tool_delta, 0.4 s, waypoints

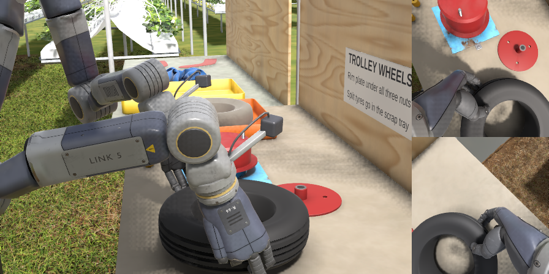R 47 388 713, 2 67 74, 45 66 -61, 53, tips 16 17 124, 24 85 125, 6 84 125, -10 41 61, -21 39 56. L -12 385 927, 45 68 -59, 0 -65 -76, 51, tips 16 -18 124, 21 -83 126, 4 -84 126, -13 -77 122, -27 -77 109. Base. Camera 457, -1 29 96, 100 3 0

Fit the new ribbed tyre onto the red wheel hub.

R540415443500503502485t500517497i499485499m500487498r500500500l500500500 L547561421497497503485t500496500i500508500m500506498r500501500l500500500 B500500500
